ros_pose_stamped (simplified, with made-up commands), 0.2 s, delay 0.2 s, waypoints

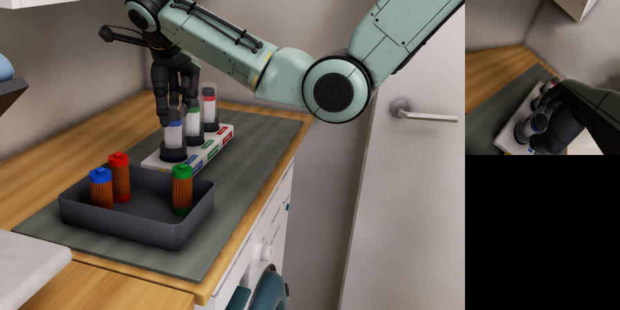R 669 59 151, -1 0 -100, 42 -91 0, 54, tips 19 17 149, 32 90 150, 8 90 150, -13 51 67. Camera -35 692 474, 59 -70 -41, -75 -66 4
pose: {position: {x: 0.6693, y: 0.0592, z: 0.1508}, orientation: {x: -0.976, y: -0.216, z: 0.004, w: 0.000}}
gripper: {position: 0.0538}
thumb: {thumb_x: 0.0187, thumb_y: 0.0170, thumb_z: 0.1485}
index: {index_x: 0.0316, index_y: 0.0896, index_z: 0.1500}
middle: {middle_x: 0.0075, middle_y: 0.0903, middle_z: 0.1503}
ring: {ring_x: -0.0134, ring_y: 0.0514, ring_z: 0.0672}

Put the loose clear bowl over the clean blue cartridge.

pose: {position: {x: 0.6693, y: 0.0611, z: 0.1503}, orientation: {x: -0.858, y: -0.514, z: 0.002, w: 0.001}}
gripper: {position: 0.0636}
thumb: {thumb_x: 0.0187, thumb_y: 0.0143, thumb_z: 0.1485}
index: {index_x: 0.0304, index_y: 0.0970, index_z: 0.1494}
middle: {middle_x: 0.0078, middle_y: 0.0977, middle_z: 0.1500}
ring: {ring_x: -0.0134, ring_y: 0.0481, ring_z: 0.0783}
